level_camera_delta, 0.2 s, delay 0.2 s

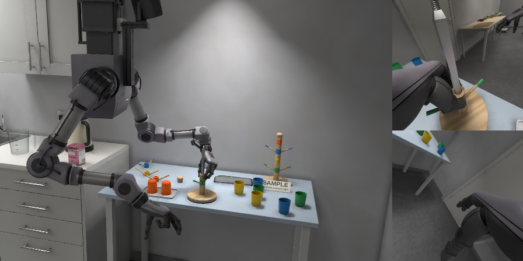R -104 653 1166, 16 97 -18, 98 -13 17, 96, tips 15 -12 123, 26 105 124, 5 106 125, -11 40 66, -27 37 59. L 54 643 1762, -33 90 -29, -64 1 77, 24, tips 15 -26 125, 22 -65 125, 5 -66 125, -12 -43 56, -28 -40 51. Base. Camera 1568, 1 22 98, 100 -3 0

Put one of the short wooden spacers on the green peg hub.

R500500500500500500500t500500500i500500500r500499500l500500500 L500500500500500500503t500502500i500499500m500498500r500500500l500500500 B500500500
